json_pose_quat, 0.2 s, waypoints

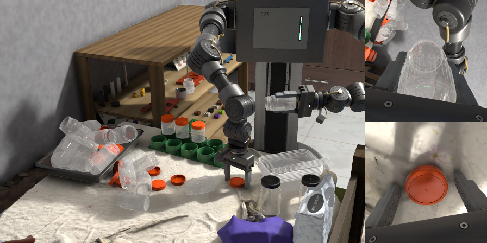R 599 -125 13, 0 0 -100, -51 -86 0, 76. L 468 3 267, 24 -97 0, 22 6 97, 54. Base. Camera 1963 1 923, -88 -20 -44, -20 98 -5
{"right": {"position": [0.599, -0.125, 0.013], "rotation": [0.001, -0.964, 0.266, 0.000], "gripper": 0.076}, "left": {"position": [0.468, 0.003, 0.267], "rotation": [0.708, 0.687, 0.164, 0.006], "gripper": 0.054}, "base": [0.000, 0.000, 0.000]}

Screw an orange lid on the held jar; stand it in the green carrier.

{"right": {"position": [0.599, -0.126, 0.013], "gripper": 0.036}, "left": {"position": [0.468, 0.003, 0.268], "rotation": [0.708, 0.687, 0.164, 0.007], "gripper": 0.044}}
